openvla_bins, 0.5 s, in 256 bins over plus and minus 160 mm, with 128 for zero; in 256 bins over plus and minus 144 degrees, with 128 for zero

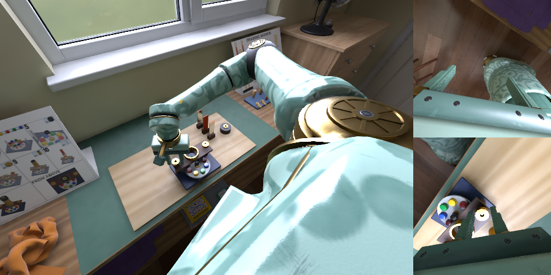R -112 85 592, -1 65 76, -100 4 -4, 35. L -308 589 356, 0 65 76, 61 -60 52, 110. Base. Head -52 49. Camera 1326, 0 -65 -76

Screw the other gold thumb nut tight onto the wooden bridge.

129 128 128 128 112 110 47 128 128 128 128 128 128 255 128 128 128 128 128
